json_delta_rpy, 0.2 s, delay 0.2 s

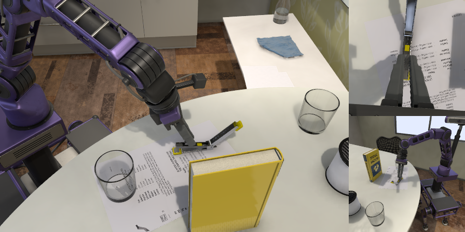R 236 -567 46, 31 -20 -93, -56 -83 -1, 8. Camera -92 -895 605, 45 53 -72, 74 -67 -3

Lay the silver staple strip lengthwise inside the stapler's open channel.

{"arm": {"position": {"x": 0.0, "y": 0.1, "z": -2.7}, "grip": 0.07}}
